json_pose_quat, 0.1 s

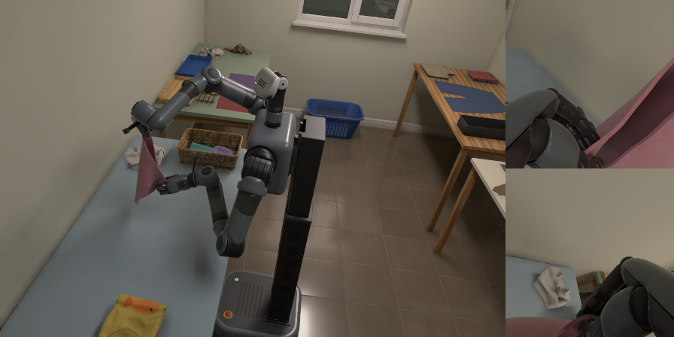R 574 3 1204, -18 -36 -92, 71 -69 13, 0, tips 15 37 124, 24 50 125, 6 50 126, -13 48 121. L 496 50 1000, 78 -45 -42, -50 -87 1, 14, tips 17 -32 124, 25 -62 125, 6 -62 124, -14 -62 121. Base. Camera -18 1423 2098, 7 -82 -57, -98 -15 9
{"right": {"position": [0.574, 0.003, 1.204], "rotation": [0.135, 0.908, 0.367, -0.151], "gripper": 0.000, "thumb": [0.015, 0.037, 0.124], "index": [0.024, 0.050, 0.125], "middle": [0.006, 0.050, 0.126], "ring": [-0.013, 0.048, 0.121]}, "left": {"position": [0.496, 0.050, 1.000], "rotation": [0.143, 0.816, -0.213, 0.518], "gripper": 0.014, "thumb": [0.017, -0.032, 0.124], "index": [0.025, -0.062, 0.125], "middle": [0.006, -0.062, 0.124], "ring": [-0.014, -0.062, 0.121]}, "base": [0.000, 0.000, 0.000]}

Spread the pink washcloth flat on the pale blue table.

{"right": {"thumb": [0.021, 0.068, 0.110], "index": [0.022, 0.031, 0.115], "middle": [0.006, 0.039, 0.120]}}
